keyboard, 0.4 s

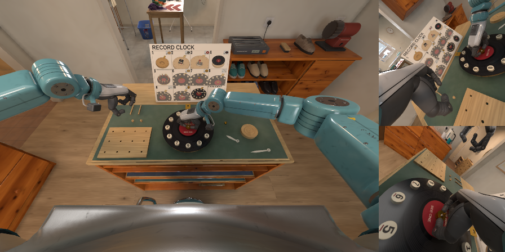R -5 513 352, 1 100 0, -95 1 31, 9, tips 17 30 106, 18 64 108, 7 43 67. L -246 375 345, 0 100 0, -48 0 -87, 15, tips 17 -26 106, 17 -68 108, 6 -44 74. Base. Head 0 55. Camera 551, 0 82 57, 100 0 0

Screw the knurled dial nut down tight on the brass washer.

R> f1 s1 e36 x9 middle 0 0 -2
